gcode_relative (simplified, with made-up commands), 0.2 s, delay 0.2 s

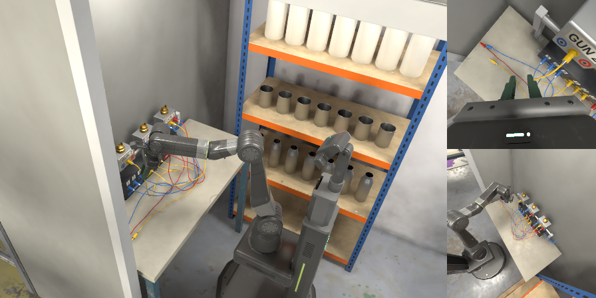R 587 212 1032, 26 27 -93, 72 -69 0, 24. Base. Camera -249 1150 2256, 33 -68 -66, -88 -47 4

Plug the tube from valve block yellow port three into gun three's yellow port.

G91 G1 X-7.6 Y26.4 Z-23.8 A-0.2 B0.0 C8.3 S24.4
